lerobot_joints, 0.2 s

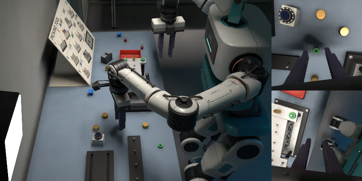R joints 115 30 -87 121 117 -92 -9, 308 -79 186, 0 0 -100, -98 -20 0, 32. L joints 94 38 -95 92 93 -87 -108, 498 188 43, 0 0 -100, 30 -95 0, 45. Torso joints 329. Base. Camera 453 1086 981, -1 -76 -65, -100 0 2
{"right_j1.pos": 115.3, "right_j2.pos": 29.9, "right_j3.pos": -86.6, "right_j4.pos": 120.8, "right_j5.pos": 117.0, "right_j6.pos": -92.4, "right_j7.pos": -9.3, "right_grip.pos": 25, "left_j1.pos": 93.5, "left_j2.pos": 38.4, "left_j3.pos": -95.2, "left_j4.pos": 92.5, "left_j5.pos": 92.7, "left_j6.pos": -86.9, "left_j7.pos": -108.4, "left_grip.pos": 35, "t1.pos": 328.8, "forward.pos": 0.0, "left.pos": 0.0, "turn_left.pos": 0.0}

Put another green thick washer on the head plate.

{"right_j1.pos": 115.3, "right_j2.pos": 29.9, "right_j3.pos": -86.6, "right_j4.pos": 120.8, "right_j5.pos": 116.9, "right_j6.pos": -92.3, "right_j7.pos": -9.3, "right_grip.pos": 25, "left_j1.pos": 92.7, "left_j2.pos": 38.6, "left_j3.pos": -96.2, "left_j4.pos": 92.7, "left_j5.pos": 92.0, "left_j6.pos": -85.4, "left_j7.pos": -108.3, "left_grip.pos": 35, "t1.pos": 329.4, "forward.pos": 0.2, "left.pos": 0.0, "turn_left.pos": 0.0}
